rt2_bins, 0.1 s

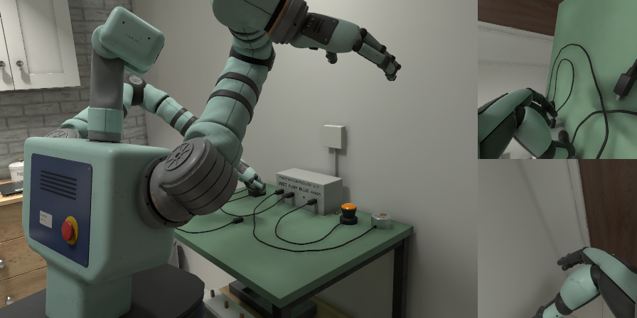R 226 -444 434, 86 -6 -51, -19 -96 -21, 81, tips 13 -10 103, 18 89 104, 3 90 105. L 542 -12 82, 56 -14 -82, 23 97 -1, 15, tips 14 -20 90, 14 -59 92, 5 -36 62. Base. Camera -306 -647 424, 75 62 -22, 63 -78 -6

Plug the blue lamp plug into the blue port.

0 128 128 128 128 128 128 0 128 128 128 128 128 128 128 128 128 113 133 126 128 128 128 206 128 128 128 128 128 128 128 128 128 128 128 128
